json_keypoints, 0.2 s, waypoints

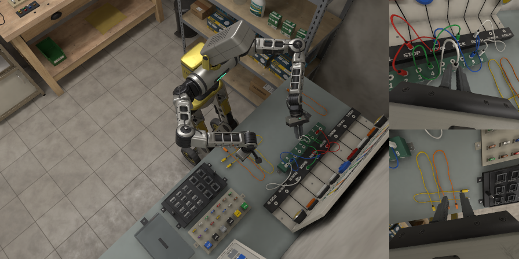R 470 -210 1028, 0 0 -100, 0 -100 0, 28. L 592 107 970, 61 -34 -72, -48 -87 0, 12. Base. Camera 726 -736 2469, -34 29 -89, 71 70 -5
{"right": {"points": [469.7, -210.0, 1148.1, 470.0, -186.2, 1028.1, 469.9, -233.9, 1028.1]}, "left": {"points": [519.2, 147.8, 1055.5, 584.6, 93.1, 969.6, 599.9, 120.8, 969.5]}, "base": [0.0, 0.0, 0.000]}

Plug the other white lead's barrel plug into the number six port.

{"right": {"points": [470.2, -210.5, 1147.7, 470.5, -186.7, 1027.7, 470.4, -234.4, 1027.7]}, "left": {"points": [545.9, 132.5, 1038.6, 614.7, 83.2, 952.9, 624.3, 100.8, 952.9]}}
